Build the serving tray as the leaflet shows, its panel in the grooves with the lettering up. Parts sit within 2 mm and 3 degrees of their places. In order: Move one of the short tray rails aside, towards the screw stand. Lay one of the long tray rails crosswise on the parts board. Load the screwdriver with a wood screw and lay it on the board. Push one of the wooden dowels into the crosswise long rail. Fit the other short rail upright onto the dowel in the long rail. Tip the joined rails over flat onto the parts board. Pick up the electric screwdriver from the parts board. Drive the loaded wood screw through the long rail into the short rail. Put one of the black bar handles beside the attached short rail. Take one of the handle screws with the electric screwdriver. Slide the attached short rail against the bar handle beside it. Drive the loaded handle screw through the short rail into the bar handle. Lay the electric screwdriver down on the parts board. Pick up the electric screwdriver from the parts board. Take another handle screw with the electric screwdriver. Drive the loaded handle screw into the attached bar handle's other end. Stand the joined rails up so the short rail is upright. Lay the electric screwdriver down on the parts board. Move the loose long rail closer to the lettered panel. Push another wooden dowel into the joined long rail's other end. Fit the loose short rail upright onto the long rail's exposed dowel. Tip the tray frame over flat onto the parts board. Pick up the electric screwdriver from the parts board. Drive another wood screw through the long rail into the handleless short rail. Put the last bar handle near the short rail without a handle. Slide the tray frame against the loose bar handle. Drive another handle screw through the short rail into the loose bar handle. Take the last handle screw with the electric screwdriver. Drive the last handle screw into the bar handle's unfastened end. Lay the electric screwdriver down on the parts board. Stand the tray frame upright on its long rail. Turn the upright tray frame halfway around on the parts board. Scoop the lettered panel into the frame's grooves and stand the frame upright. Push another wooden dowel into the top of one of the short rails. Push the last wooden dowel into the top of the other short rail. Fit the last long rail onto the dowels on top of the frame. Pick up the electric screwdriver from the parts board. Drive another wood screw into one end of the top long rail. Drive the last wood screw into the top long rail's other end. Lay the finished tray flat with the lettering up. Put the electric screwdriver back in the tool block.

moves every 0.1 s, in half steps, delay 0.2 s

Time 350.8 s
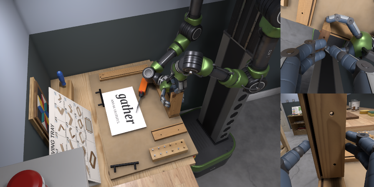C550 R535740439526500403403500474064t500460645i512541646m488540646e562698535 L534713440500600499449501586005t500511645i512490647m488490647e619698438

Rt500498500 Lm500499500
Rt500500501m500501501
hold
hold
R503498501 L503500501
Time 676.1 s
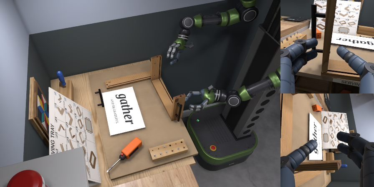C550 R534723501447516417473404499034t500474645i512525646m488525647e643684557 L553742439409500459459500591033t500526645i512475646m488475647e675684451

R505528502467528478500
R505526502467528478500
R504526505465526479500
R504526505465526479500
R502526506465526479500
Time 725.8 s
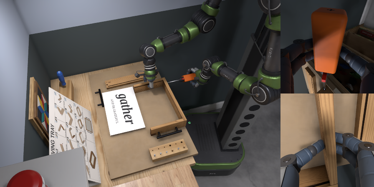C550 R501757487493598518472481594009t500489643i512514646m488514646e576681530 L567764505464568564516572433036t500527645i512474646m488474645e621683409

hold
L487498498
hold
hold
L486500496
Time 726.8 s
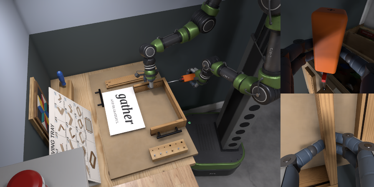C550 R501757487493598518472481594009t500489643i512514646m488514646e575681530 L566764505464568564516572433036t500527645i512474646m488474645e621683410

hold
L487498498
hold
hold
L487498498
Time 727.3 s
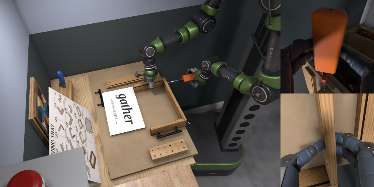C550 R501757487493598518472481594009t500489643i512514646m488515646e575681530 L566764505464568564516572433036t500527645i512474646m488474645e621683410

hold
L487498498
hold
L487498498
R512520504
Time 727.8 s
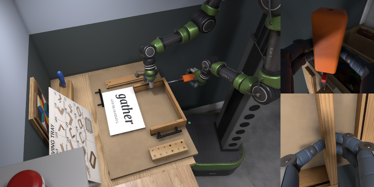C550 R501757487493598518472481594009t500489643i512515646m488515646e575681530 L566764505464568564516572433036t500527645i512474646m488474645e621683410

L486498496
hold
hold
hold
hold
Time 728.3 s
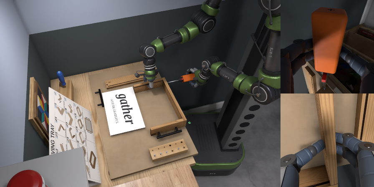C550 R501757487493598518472481594009t500489643i512515646m488515646e575681530 L566764505464568564516572433036t500527645i512474646m488474645e621683410

L487500498
hold
L487498498
L487498498
L486498496
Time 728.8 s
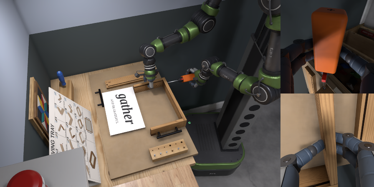C550 R501757487493598518472481594009t500489643i512515646m488515646e575681530 L565764505464567564516572433036t500527645i512474646m488474645e621683410

hold
hold
L487498498
L485498499
hold
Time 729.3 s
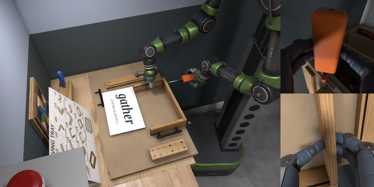C550 R501757487493598518472481594009t500489643i512515646m488515646e575681530 L565764505464567565516573433036t500527645i512474646m488474645e622683410

hold
hold
hold
hold
hold
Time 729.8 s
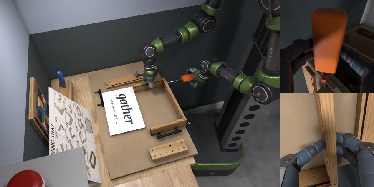C550 R501757487493598518472481594009t500489643i512515646m488515646e575681530 L565764505464567565516573433036t500527645i512474646m488475645e622683410

hold
hold
hold
hold
hold
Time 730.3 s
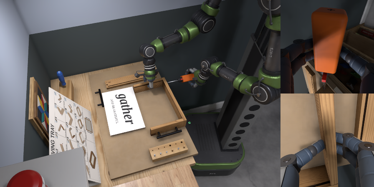C550 R501757487493598518472481594009t500489643i512515646m488515646e575681530 L565764505464567564516573433036t500527645i512474646m488475645e622683410

L489498498
L487498498
hold
R515522505 L487498498
hold
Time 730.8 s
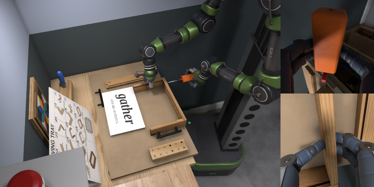C550 R501757487493598518472481594009t500489643i512515646m488515646e575681530 L564764505464567564516572433036t500527645i512474646m488475645e622683410

hold
hold
hold
L487500498
hold
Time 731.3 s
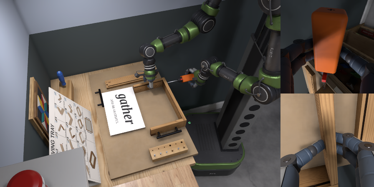C550 R501757487493598518472481594009t500489643i512515646m488515646e575681530 L564764505464567565516573433036t500527645i512474646m488475645e622683410

L487498498
hold
L487498498
hold
L487498498
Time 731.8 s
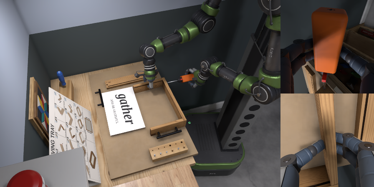C550 R501757486493598518472480594009t500489643i512515646m488515646e575681530 L564764504464567565516573433035t500527645i512474645m488475645e622683411

L487498498
L487498498
hold
hold
hold
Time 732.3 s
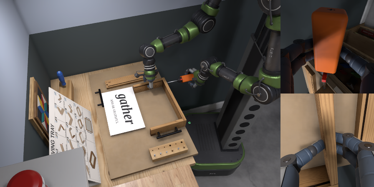C550 R501757486493598518472480594009t500489643i512515646m488515646e575681530 L564764504464567565516573433035t500527645i512474645m488475645e622683411

hold
hold
hold
hold
L487498498
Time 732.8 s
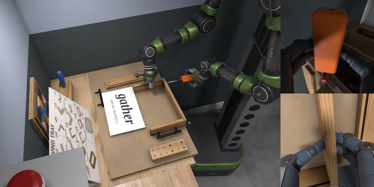C550 R501757486493598518472480594009t500489643i512515646m488515646e575681530 L564764504464567565516573433035t500527645i512474645m488475645e622683411

hold
hold
hold
L487498498
hold
